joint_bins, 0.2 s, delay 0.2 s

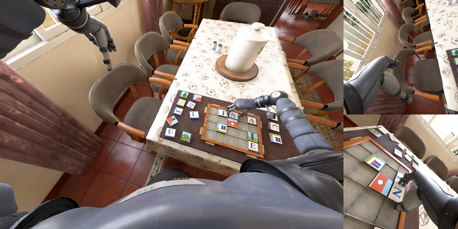R joints 0 55 3 75 98 -76 -83, 433 -468 43, 5 9 -99, 48 87 11, 54, tips 15 10 124, 24 79 125, 6 79 125, -10 42 56, -22 42 51. L joints 97 38 -69 109 68 -98 64, 539 131 420, 0 0 -100, -100 0 0, 96, tips 15 12 123, 21 -106 124, 4 -106 125, -13 -107 122, -28 -104 102. Torso joints 716. Base. Camera 118 -13 653, 53 -10 -84, -18 -98 0

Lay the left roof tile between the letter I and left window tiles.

127 130 130 132 129 127 132 187 128 127 128 128 130 128 128 130 128 128 127 131 128 127 131 128 128 128 128 128 128 128 255 128 128 128 128 128 128 128 128 128 128 128 128 128 128 128 128 128 128 128
